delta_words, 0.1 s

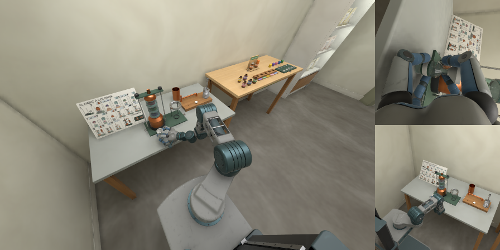R -210 786 594, -89 33 31, 1 -67 74, 45, tips 0 -36 157, 27 0 156, 0 28 156, -39 0 158. Base. Camera 837, 0 75 67, 100 0 0

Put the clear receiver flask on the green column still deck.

R right 0 close 19t500509497i495500497m500495497r514500495
